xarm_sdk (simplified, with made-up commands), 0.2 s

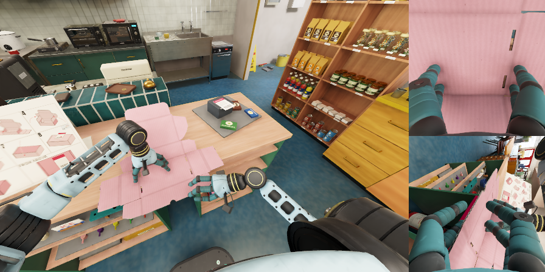R 337 -66 886, 27 87 -41, 13 39 91, 28, tips 19 -23 131, 19 22 131, -19 23 131, -19 -26 132. L 487 80 875, 1 0 -100, -5 100 0, 112, tips 19 66 131, 19 -66 131, -19 -66 131, -19 66 131. Base. Head -20 45. Camera 127 -29 1386, 67 -24 -71, -34 -94 0
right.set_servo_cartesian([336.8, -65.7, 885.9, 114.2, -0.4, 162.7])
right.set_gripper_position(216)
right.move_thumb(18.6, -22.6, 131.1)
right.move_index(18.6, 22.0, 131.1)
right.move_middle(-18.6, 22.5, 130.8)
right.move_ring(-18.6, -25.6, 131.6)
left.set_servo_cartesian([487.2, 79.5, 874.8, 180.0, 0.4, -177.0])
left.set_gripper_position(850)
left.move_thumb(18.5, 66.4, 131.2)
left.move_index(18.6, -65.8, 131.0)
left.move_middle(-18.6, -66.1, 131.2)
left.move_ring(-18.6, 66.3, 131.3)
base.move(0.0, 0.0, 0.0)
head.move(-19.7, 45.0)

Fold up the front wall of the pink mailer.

right.set_servo_cartesian([341.9, -63.7, 907.5, 114.1, -0.3, 162.8])
right.set_gripper_position(220)
right.move_thumb(18.6, -23.0, 131.4)
right.move_index(18.6, 22.4, 131.2)
right.move_middle(-18.6, 22.8, 130.9)
right.move_ring(-18.6, -22.3, 131.1)
left.set_servo_cartesian([486.5, 79.7, 868.6, 180.1, 0.0, -177.1])
left.set_gripper_position(767)
left.move_thumb(17.9, 62.9, 133.0)
left.move_index(18.6, -59.1, 133.2)
left.move_middle(-18.6, -65.2, 131.4)
left.move_ring(-18.6, 63.1, 132.7)
base.move(0.0, -0.2, 0.0)
